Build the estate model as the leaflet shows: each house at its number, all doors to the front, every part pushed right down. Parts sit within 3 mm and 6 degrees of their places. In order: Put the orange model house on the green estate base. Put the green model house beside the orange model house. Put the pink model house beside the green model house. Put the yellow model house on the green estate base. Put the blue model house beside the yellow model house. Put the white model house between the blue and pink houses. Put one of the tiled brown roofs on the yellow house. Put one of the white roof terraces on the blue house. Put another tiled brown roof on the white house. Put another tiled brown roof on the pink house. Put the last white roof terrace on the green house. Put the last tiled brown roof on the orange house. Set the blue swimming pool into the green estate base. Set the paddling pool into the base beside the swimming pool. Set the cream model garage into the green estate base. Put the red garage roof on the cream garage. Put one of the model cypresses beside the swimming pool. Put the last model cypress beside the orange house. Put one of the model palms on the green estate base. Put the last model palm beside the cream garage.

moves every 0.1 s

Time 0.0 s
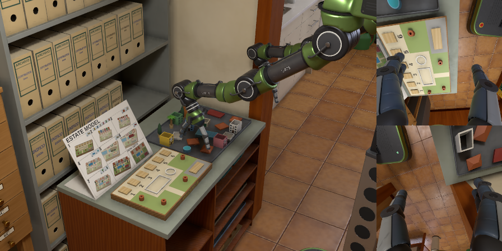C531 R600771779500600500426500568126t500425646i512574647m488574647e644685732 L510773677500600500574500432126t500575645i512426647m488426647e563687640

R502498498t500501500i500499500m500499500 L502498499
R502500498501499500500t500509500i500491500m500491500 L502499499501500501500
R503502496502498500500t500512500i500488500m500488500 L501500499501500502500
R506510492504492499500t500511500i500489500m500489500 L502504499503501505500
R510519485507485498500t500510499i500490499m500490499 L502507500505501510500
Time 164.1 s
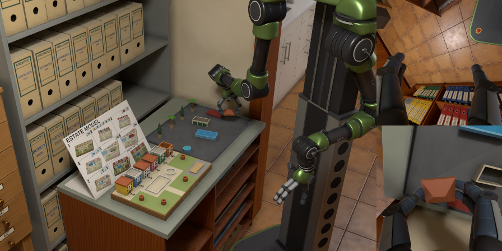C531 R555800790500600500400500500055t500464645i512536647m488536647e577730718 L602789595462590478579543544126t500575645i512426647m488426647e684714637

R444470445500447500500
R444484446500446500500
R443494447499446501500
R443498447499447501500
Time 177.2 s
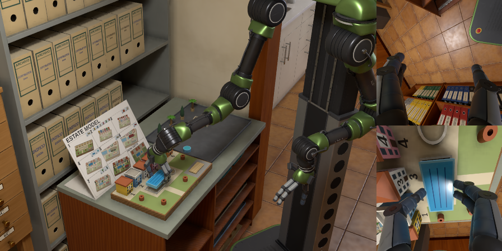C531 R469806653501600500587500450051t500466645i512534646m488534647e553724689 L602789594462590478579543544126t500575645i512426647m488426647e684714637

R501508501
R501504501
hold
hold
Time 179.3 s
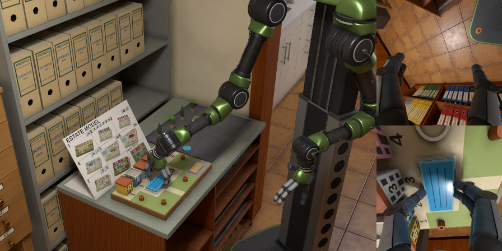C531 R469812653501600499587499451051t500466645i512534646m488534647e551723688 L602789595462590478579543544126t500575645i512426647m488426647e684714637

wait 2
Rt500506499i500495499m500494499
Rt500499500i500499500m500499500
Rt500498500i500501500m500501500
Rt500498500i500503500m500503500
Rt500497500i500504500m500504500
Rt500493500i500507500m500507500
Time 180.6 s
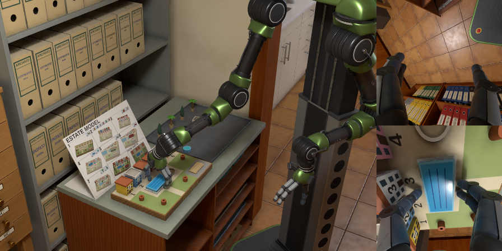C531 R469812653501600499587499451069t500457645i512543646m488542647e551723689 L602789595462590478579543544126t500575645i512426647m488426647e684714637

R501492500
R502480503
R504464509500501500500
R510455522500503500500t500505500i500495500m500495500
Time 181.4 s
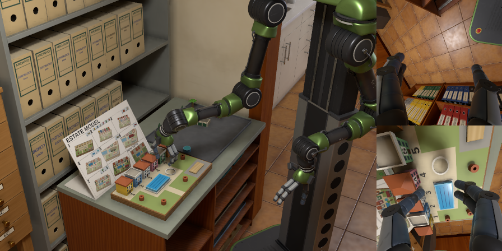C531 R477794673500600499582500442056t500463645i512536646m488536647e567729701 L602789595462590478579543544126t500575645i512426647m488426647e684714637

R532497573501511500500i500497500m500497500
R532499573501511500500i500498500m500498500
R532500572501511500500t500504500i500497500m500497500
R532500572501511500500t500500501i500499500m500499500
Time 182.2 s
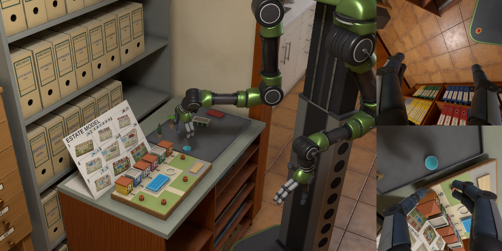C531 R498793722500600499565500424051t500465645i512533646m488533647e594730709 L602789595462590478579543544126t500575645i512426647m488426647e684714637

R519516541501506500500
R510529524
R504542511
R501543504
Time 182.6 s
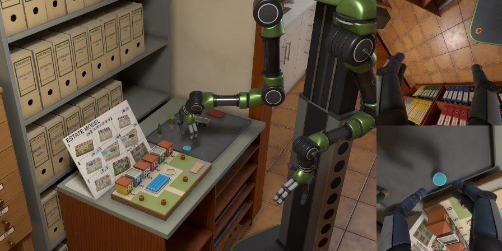C531 R501804730500600500562500421051t500465645i512533646m488533647e596729707 L602789595462590478579543544126t500575645i512426647m488426647e684714637

R501534501
R501520500
R501509500
R500503499
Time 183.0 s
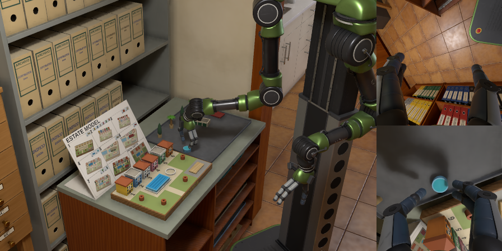C531 R501811730500600500562500421051t500465645i512533646m488533647e594730707 L602789595462590478579543544126t500575645i512426647m488426647e684714637

hold
hold
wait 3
R500500500500501499500
R499501500
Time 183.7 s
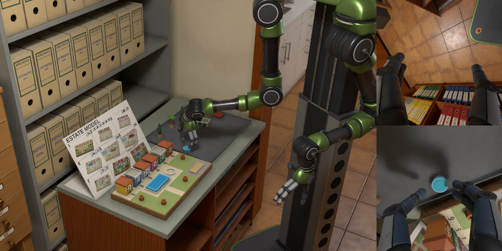C531 R501811730500600500562500421051t500465645i512533646m488533647e594730707 L602789595462590478579543544126t500575645i512426647m488426647e684714637

R498507500
R499514500
R500518500
R501518500
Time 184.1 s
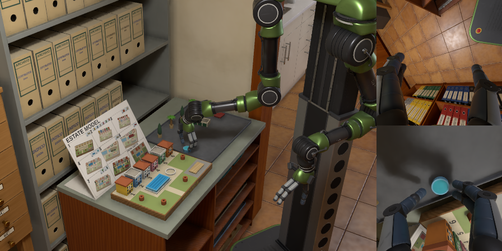C531 R501815730501600500561500421051t500465645i512533646m488533647e592730708 L602789595462590478579543544126t500575645i512426647m488426647e684714637

R500512500
R500506500
hold
hold
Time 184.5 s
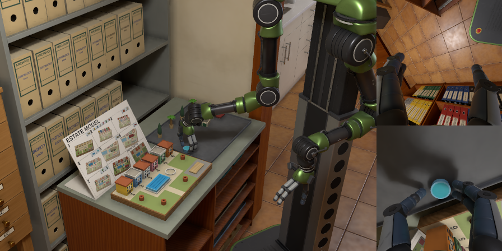C531 R501818730501600500561500421051t500465645i512533646m488533647e591730708 L602789595462590478579543544126t500575645i512426647m488426647e684714637

Rt500504500i500496500m500496500
Rt500512500i500488500m500488500
Rm500488500
Rt500501500i500499500m500499500
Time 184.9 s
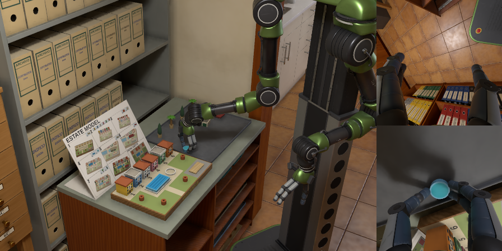C531 R501818730501600500561500421035t500473646i512525647m488525647e591730708 L602789595462590478579543544126t500575645i512426647m488426647e684714637

Rt500503499i500498499m500498499
Rt500507498i500495499m500495498
Rt500510497i500492498m500491498
hold
Ri500493498
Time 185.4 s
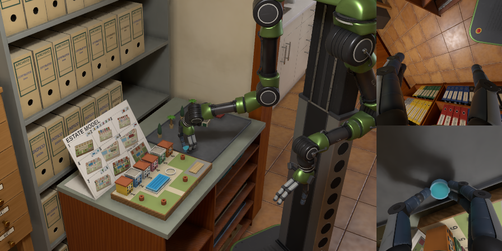C531 R501818730501600500561500421033t500475645i512524646m488525646e591730708 L602789595462590478579543544126t500575645i512426647m488426647e684714637

Rt500508498
hold
hold
R500495500
R500488499
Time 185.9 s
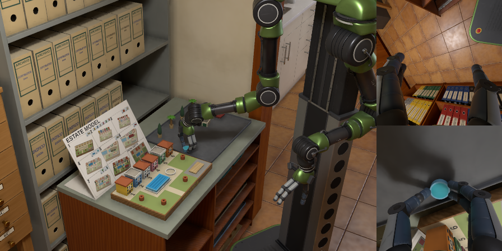C531 R501818730501600500561500421033t500475645i512524646m488524646e591730708 L602789595462590478579543544126t500575645i512426647m488426647e684714637

R499472494500499500500
R496458486500497500500
R489451468500494500500
R483453451500490500500
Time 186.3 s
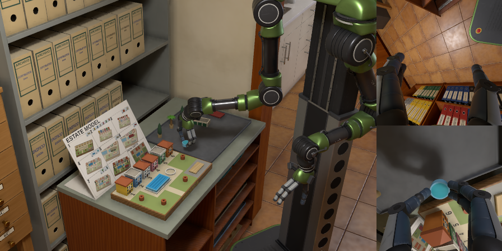C531 R499806726500600501564500423033t500475645i512524646m488524646e594730708 L602789595462590478579543544126t500575645i512426647m488426647e684714637

R477467436500487500500
R474481429499485500500
R473493426499484500500
R473498426499484500500
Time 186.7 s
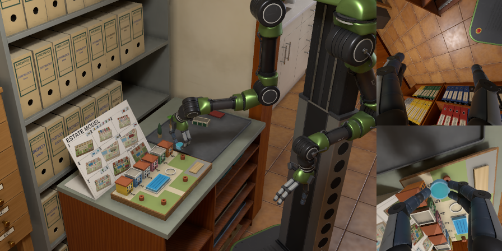C531 R491797703500600501575501434033t500475645i512524646m488524646e588730710 L602789595462590478579543544126t500575645i512426647m488426647e684714637

R474500427499485500500
R476503432499486500500
R482514448499489500500
R488524466499492500500
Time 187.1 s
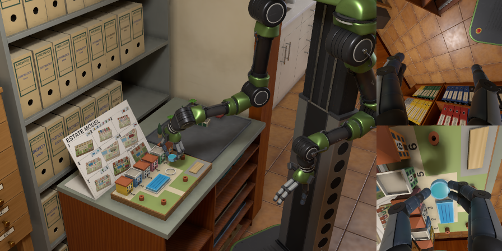C531 R483799680500600501585501447033t500475645i512524646m488524646e576730706 L602789595462590478579543544126t500575645i512426647m488426647e684714637

R495527483
R498523493
R500515498
R500508500
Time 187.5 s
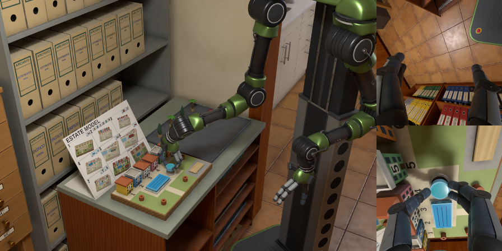C531 R482807676500600501587500450033t500475645i512524646m488524646e572730704 L602789595462590478579543544126t500575645i512426647m488426647e684714637

R501504500
R501502501
hold
hold
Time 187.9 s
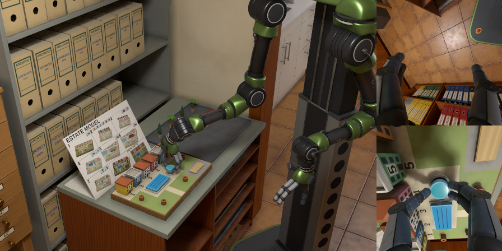C531 R482808676500600500587500450033t500475645i512524646m488524646e572730704 L602789595462590478579543544126t500575645i512426647m488426647e684714637

hold
R500500500
R500501500
R500502501499500499500
R501503501
R501504501
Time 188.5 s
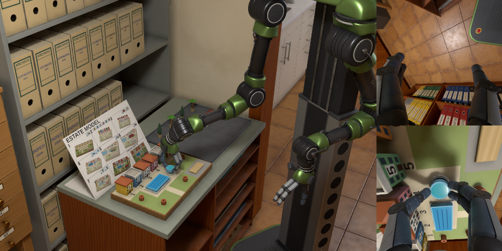C531 R482809676501600500587499450033t500475645i512524646m488524646e572730704 L602789595462590478579543544126t500575645i512426647m488426647e684714637

R501505500
R500506500
R500506500
R501505500
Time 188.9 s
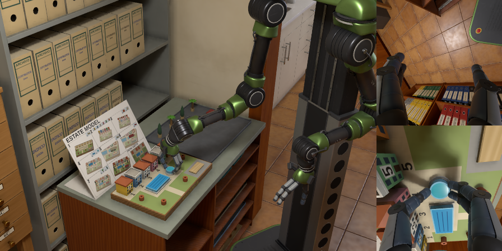C531 R482811676501600499587499450033t500475645i512524646m488524646e571730703 L602789595462590478579543544126t500575645i512426647m488426647e684714637

R501503500
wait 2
Rt500506499i500495499m500494499
Rt500502500i500498500m500498500
Rt500499500i500501500m500501500
Rt500498500i500502500m500502500
Rt500497500i500504500m500504500
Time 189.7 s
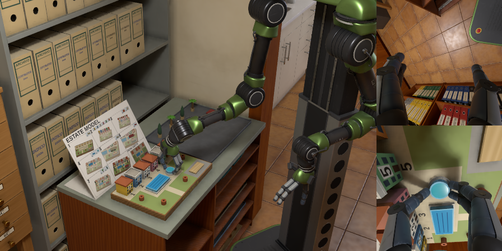C531 R482811676501600499587499450035t500473645i512525646m488525646e571730703 L602789595462590478579543544126t500575645i512426647m488426647e684714637

Rt500496500i500505500m500505500
Rt500494500i500508500m500509500
Rm500509500
Ri500504500m500505500
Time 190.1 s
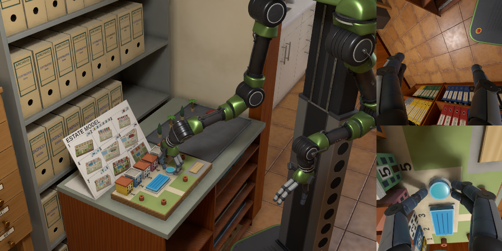C531 R482812676501600499587499450048t500467645i512532646m488532646e571730703 L602789595462590478579543544126t500575645i512426647m488426647e684714637

Rm500501500
R501499501
R501495501
R501488501
R502472506500502500500
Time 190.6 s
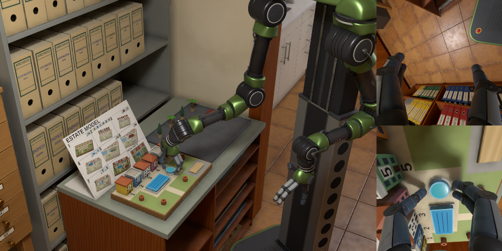C531 R482811676501600499587499450050t500466645i512533646m488533646e571730704 L602789595462590478579543544126t500575645i512426647m488426647e684714637

R505458514500505500500t500495501i500504501m500504501
R511452532500511500500
R518457551500517500500i500503500
R523470566501522500500t500499500m500501500
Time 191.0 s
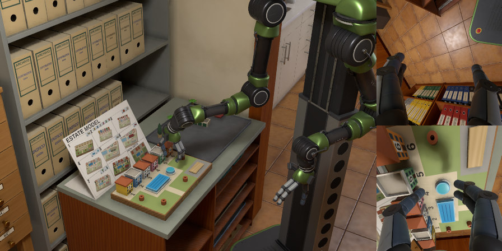C531 R485796685500600499581499442058t500462646i512537647m488537647e578730707 L602789595462590478579543544126t500575645i512426647m488426647e684714637

R525484573501525500500
R526494575501527500500
R526498576501527500500
R526500576501527500500
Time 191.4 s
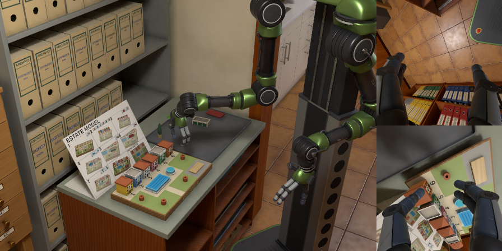C531 R493792710500600499560499420058t500462646i512537646m488537647e588730710 L602789595462590478579543544126t500575645i512426647m488426647e684714637

R526500577501526500500
R526500577501526500500
R527500577501526499500
R526500577502527499500
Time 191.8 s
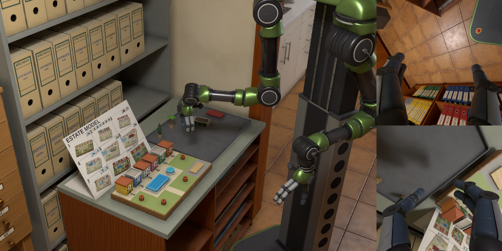C531 R501792736500600498534499406058t500462646i512537646m488537647e592730707 L602789595462590478579543544126t500575645i512426647m488426647e684714637

R526501577502527499500
R526501577502527500500
R526501577501527500500
R526500577501526500500
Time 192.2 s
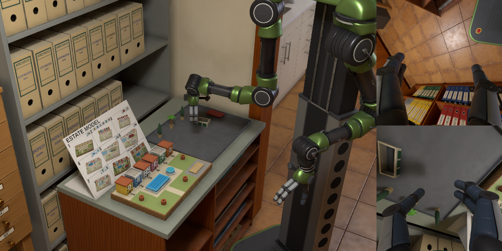C531 R508792758500600499507499400058t500462646i512537646m488537647e587730706 L602789595462590478579543544126t500575645i512426647m488426647e684714637

R526500576501526499500
R526500574502526499500
R524502569502524499500
R519510553501518499500
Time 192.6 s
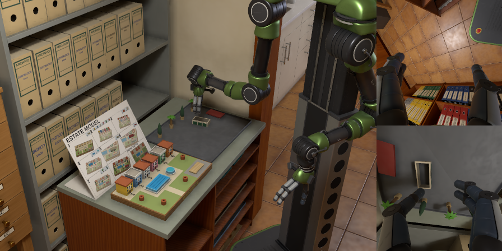C531 R517793787500600499473499404058t500462646i512537646m488537647e577730713 L602789595462590478579543544126t500575645i512426647m488426647e684714637

R512521536501512499500
R507535518
R503543508501503500500
R502539501
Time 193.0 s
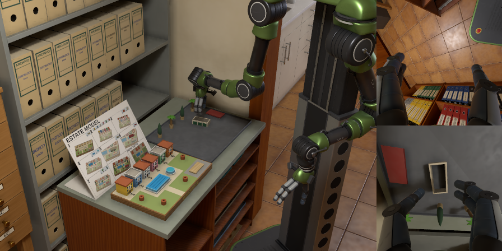C531 R520803796501600499463500407058t500462646i512537646m488537647e572729719 L602789595462590478579543544126t500575645i512426647m488426647e684714637

R500527500
R500514499
hold
hold
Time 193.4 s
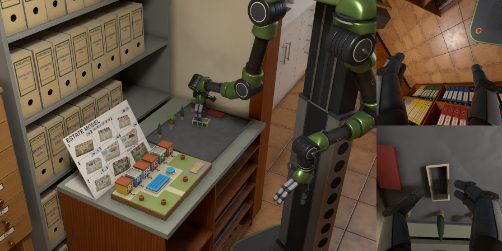C531 R520810796500600500463500407058t500462646i512537646m488537647e571729720 L602789595462590478579543544126t500575645i512426647m488426647e684714637

hold
hold
R501501500
R501509500
R501517500
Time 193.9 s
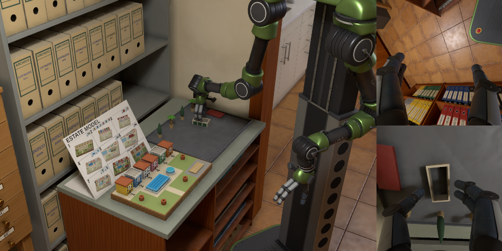C531 R520812796500600500463500407058t500462646i512537646m488537647e571729720 L602789595462590478579543544126t500575645i512426647m488426647e684714637

R501521499
R500519499
R500512499
hold
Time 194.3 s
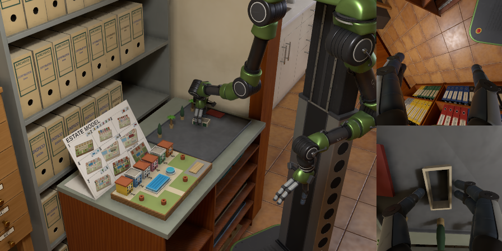C531 R520818796500600500463500407058t500462646i512537646m488537647e569729722 L602789595462590478579543544126t500575645i512426647m488426647e684714637

hold
hold
Rt500504500i500496500m500496500
Rt500512500i500488500m500488500
Rt500504499i500497500m500497499
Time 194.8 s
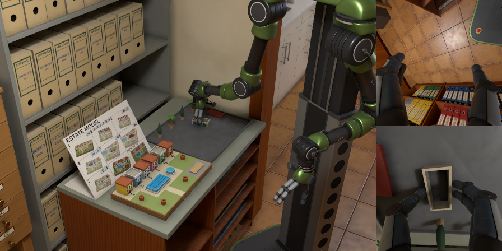C531 R520818796500600500463500407045t500469646i512531647m488531647e569729722 L602789595462590478579543544126t500575645i512426647m488426647e684714637

Rt500502500i500498500m500498500
Rt500502500i500499500m500498500
Rt500508498i500494499m500493499
Rt500513497i500490498m500490498
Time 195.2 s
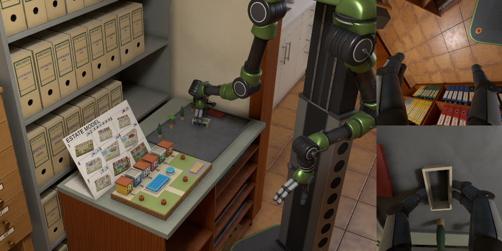C531 R520818796500600500463500407042t500470645i512530646m488530647e569729722 L602789595462590478579543544126t500575645i512426647m488426647e684714637

Rt500514496i500489498m500489497
hold
Rm500489498
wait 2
R501495499
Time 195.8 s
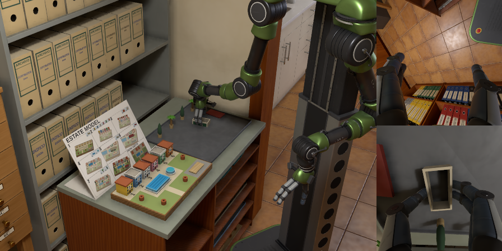C531 R520818796500600500463500407041t500471645i512529646m488529647e569729722 L602789595462590478579543544126t500575645i512426647m488426647e684714637

R499487496500499500500
R494472484500494500500
R488460469500488500500
R482457451500482500500
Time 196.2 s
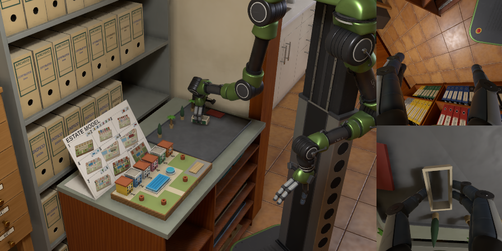C531 R518810792500600500468500405041t500471645i512529646m488529647e572730718 L602789595462590478579543544126t500575645i512426647m488426647e684714637

R478463436500477500500
R478476428500474500500
R479487425500472500500
R482496425499472500500
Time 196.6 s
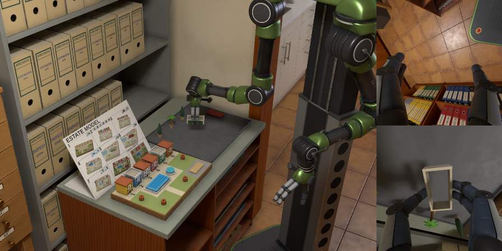C531 R511800769500600501496501400041t500471645i512529646m488529647e583731708 L602789595462590478579543544126t500575645i512426647m488426647e684714637

R484499425499472501500
R488500424499472501500
R491500424499472501500
R494500423499472500500
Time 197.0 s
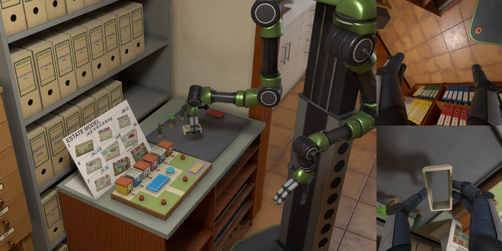C531 R507800744500600501529501404041t500471645i512529646m488529647e594730706 L602789595462590478579543544126t500575645i512426647m488426647e684714637

R497501423499472500500
R500501423498472500500
R503501423498472500500
R507500423498472500500
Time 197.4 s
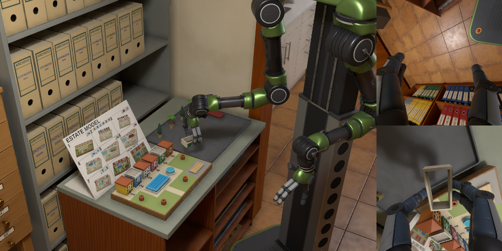C531 R506800718500600501558501418041t500471645i512529646m488529647e601729710 L602789595462590478579543544126t500575645i512426647m488426647e684714637

R509500423499472500500
R513501425499473500500
R513502430498475500500
R512507446498481500500
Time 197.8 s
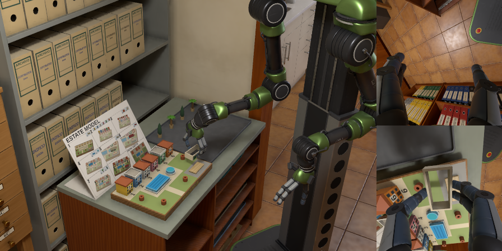C531 R510800693499600501580501441041t500471645i512529646m488529647e601728718 L602789595462590478579543544126t500575645i512426647m488426647e684714637

R508512464498487500500
R504517481
R502517492
R501514498
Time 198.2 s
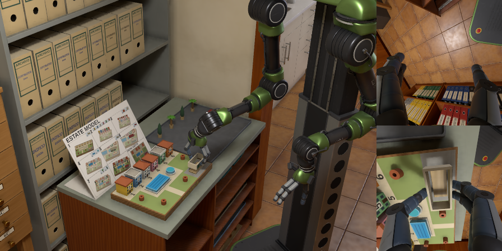C531 R512805683499600500587501450041t500471645i512529646m488529647e598728719 L602789595462590478579543544126t500575645i512426647m488426647e684714637

R500509499
R500505500
hold
hold
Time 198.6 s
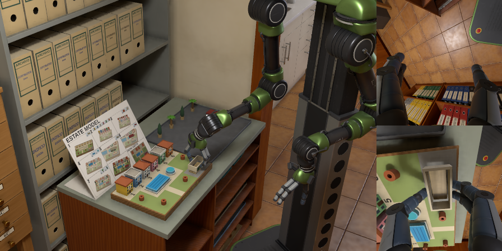C531 R512807683500600500587500450041t500471645i512529646m488529647e598729719 L602789595462590478579543544126t500575645i512426647m488426647e684714637

hold
hold
R499501500500499498500
R499502500500499497500
R498503500
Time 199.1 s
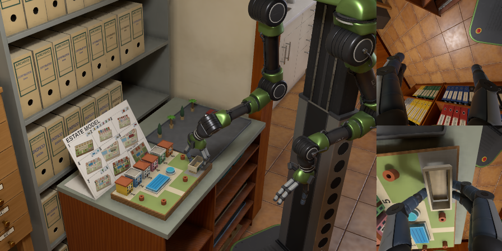C531 R512808683502600500587498451041t500471645i512529646m488529647e597729718 L602789595462590478579543544126t500575645i512426647m488426647e684714637

R499504500
R500504500
R501505500
R501505500
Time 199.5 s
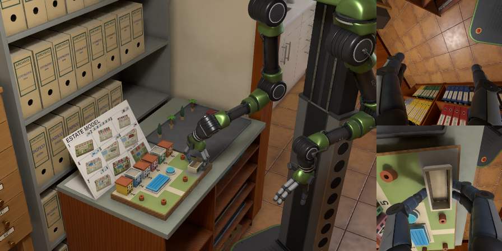C531 R512810683502600500587498451041t500471645i512529646m488529647e597729718 L602789595462590478579543544126t500575645i512426647m488426647e684714637

R500505500
R500505500
R500505500
hold
